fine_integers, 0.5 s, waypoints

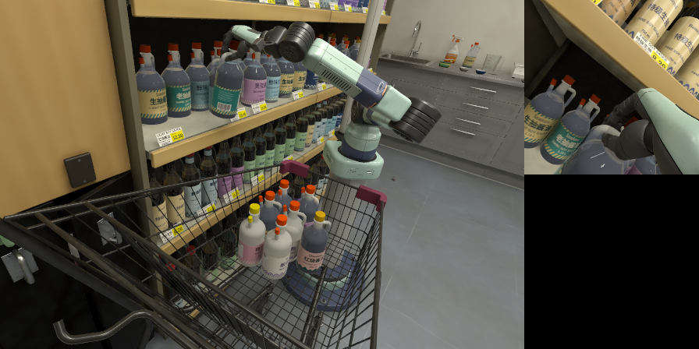R 178 -563 1161, -45 -53 -72, -46 -55 70, 0, tips 16 41 123, 24 52 125, 4 59 123, -13 63 121, -27 61 108. Camera 1114 -529 1311, -85 10 -51, 6 99 9
17801,-56295,116121,22517,-8165,-3422,0,1557,4125,12336,2373,5190,12541,422,5940,12278,-1275,6310,12101,-2672,6117,10840

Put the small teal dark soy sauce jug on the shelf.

11688,-63485,116317,22744,-8239,-3424,0,1352,6109,11446,2020,3866,11959,424,5911,12217,-1244,6097,12066,-2215,6242,10806
